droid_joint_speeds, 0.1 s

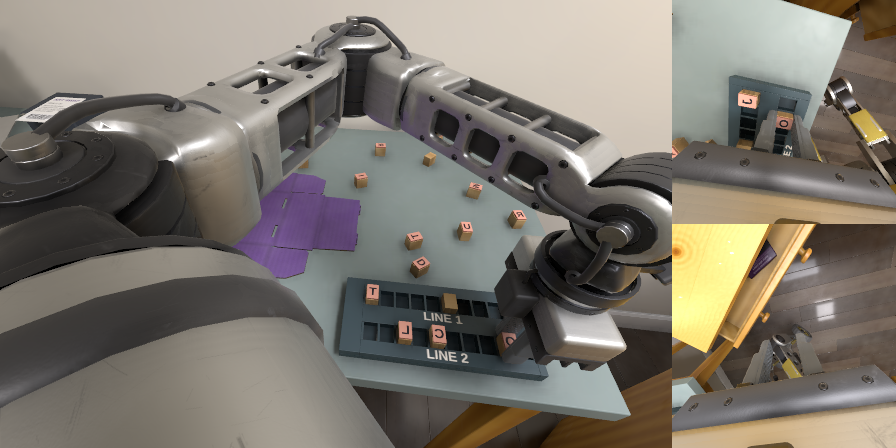R joints 93 98 -79 133 -81 101 -101, 270 -370 113, 0 0 -100, -68 -74 0, 34. L joints 88 31 -92 120 -93 88 46, 339 70 34, 0 0 -100, -69 -73 0, 21. Torso joints 310. Base. Head 54 46. Camera 87 65 384, 41 57 -72, 81 -58 0

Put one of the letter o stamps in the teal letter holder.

[0.00, 0.00, 0.00, 0.00, 0.00, 0.00, 0.00, 0.69, 0.00, 0.00, 0.00, 0.00, 0.00, 0.00, 0.00, 0.69, 0.000, 0.000, 0.000, 0.00, 0.00, 0.00]
